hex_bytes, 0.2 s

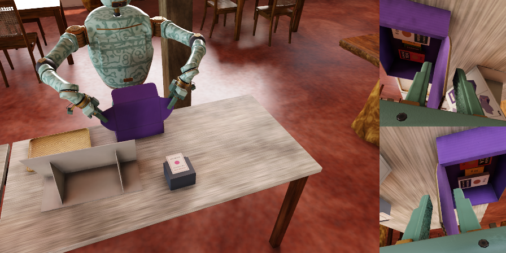R -402 839 1087, 54 82 19, -36 2 93, 30. L -101 841 1202, -52 83 -20, 36 0 -93, 30. Base. Camera 1020, 1 63 77, 100 -1 0

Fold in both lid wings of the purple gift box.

80780480E7F67FE7FDF507FC7F8814800800800F4C800800800
